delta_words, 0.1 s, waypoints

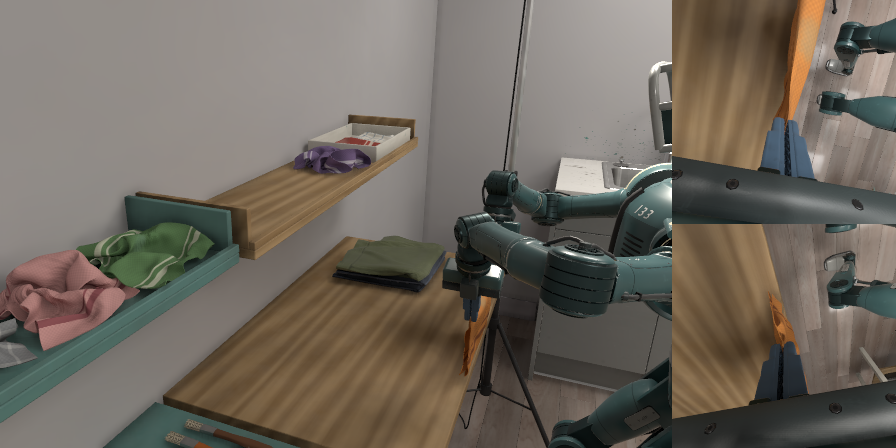R 380 555 1243, -10 96 -25, 91 -1 -40, 2. L 283 556 1021, 11 96 24, 91 0 -41, 3. Base. Camera 1509, 0 33 94, 100 -1 0

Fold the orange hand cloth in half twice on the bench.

R right 18 down 1 near 8 cw 1 close 2 L right 19 down 1 near 9 tipaway 0 open 3 B500500500
